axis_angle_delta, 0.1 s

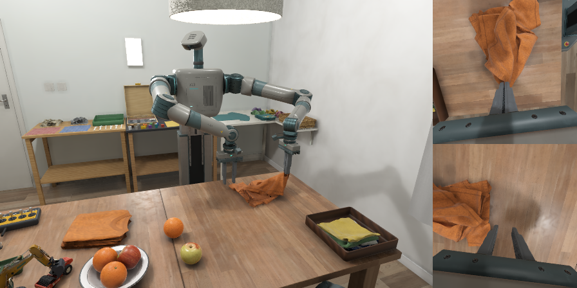R 544 45 92, 0 0 -100, 2 -100 0, 39. L 574 363 121, 0 0 -100, -100 -5 0, 2. Base. Camera 1723 -375 712, -91 27 -32, 28 96 0

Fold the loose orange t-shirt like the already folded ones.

right position: 0.1 0.9 -0.7; rotation: -0.64 0.75 -0.17 0.1; gripper: 3.6
left position: -0.1 0.6 0.0; rotation: 0.97 -0.02 0.25 0.1; gripper: 0.0
base: 0.0 0.0 0.0
